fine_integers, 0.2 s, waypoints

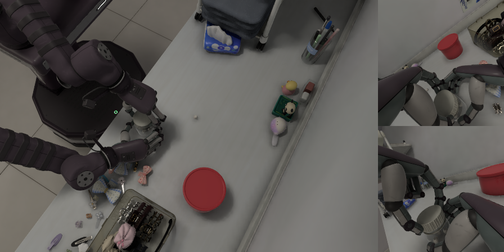R 560 -195 41, -25 84 -49, 93 34 11, 54, tips 15 6 140, 21 76 141, 4 75 141, -12 72 136, -27 71 121. L 559 -194 85, -1 1 -100, -99 -13 1, 51, tips 15 -9 140, 23 -74 141, 5 -75 140, -10 -36 58, -23 -36 52. Camera 847 -444 913, -17 33 -93, 86 51 2
56022,-19536,4060,-12023,-18363,-8326,5444,1542,630,14010,2071,7608,14058,377,7540,14075,-1210,7155,13588,-2719,7094,12078,55929,-19442,8530,23626,-20635,-207,5133,1522,-855,13953,2348,-7450,14090,550,-7528,14011,-963,-3648,5752,-2268,-3605,5204

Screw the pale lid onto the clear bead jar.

56006,-19440,4029,-11998,-18369,-8324,3953,1403,2256,13803,2019,6526,13867,415,6891,13957,-1242,6893,13509,-2721,7077,12076,55762,-19373,8210,16868,-26480,-52,3627,1493,-2304,13771,2254,-6426,13918,647,-6595,13828,-915,-3585,5793,-2288,-3545,5209
